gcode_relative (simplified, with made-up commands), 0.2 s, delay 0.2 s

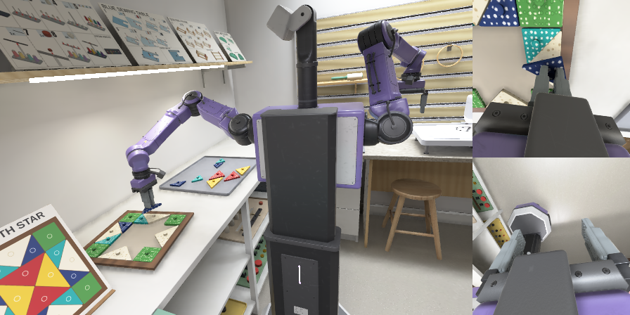R 474 -346 323, 0 0 -100, 0 -100 0, 94. L -112 625 77, 1 -1 -100, 100 -1 1, 12. Base. Camera -834 -142 564, 86 41 -32, 40 -91 -11

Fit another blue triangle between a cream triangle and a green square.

T2 G91 G1 X-45.5 Y0.1 Z0.1 A-0.2 B0.1 C-2.9 S0.0
